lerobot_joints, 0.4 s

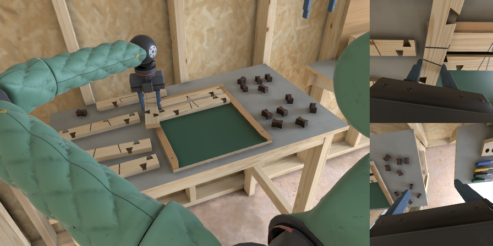R joints 134 64 -119 92 -72 101 -155, 743 -543 279, 0 0 -100, 0 -100 0, 110. L joints 110 35 -110 99 -76 80 40, 803 119 67, 0 1 -100, -33 -94 -1, 44. Torso joints 525. Camera -42 360 641, 73 -32 -61, -44 -90 -6
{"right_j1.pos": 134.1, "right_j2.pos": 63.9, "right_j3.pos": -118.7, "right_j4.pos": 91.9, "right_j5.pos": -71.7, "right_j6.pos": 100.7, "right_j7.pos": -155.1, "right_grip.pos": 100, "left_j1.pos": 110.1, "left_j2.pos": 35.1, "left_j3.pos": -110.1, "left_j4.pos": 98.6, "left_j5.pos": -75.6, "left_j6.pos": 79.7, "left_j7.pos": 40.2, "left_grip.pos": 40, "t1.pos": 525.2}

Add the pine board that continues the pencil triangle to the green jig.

{"right_j1.pos": 134.1, "right_j2.pos": 63.9, "right_j3.pos": -118.7, "right_j4.pos": 91.9, "right_j5.pos": -71.7, "right_j6.pos": 100.7, "right_j7.pos": -155.0, "right_grip.pos": 100, "left_j1.pos": 108.6, "left_j2.pos": 32.6, "left_j3.pos": -106.7, "left_j4.pos": 102.8, "left_j5.pos": -76.7, "left_j6.pos": 80.3, "left_j7.pos": 8.9, "left_grip.pos": 32, "t1.pos": 525.2}
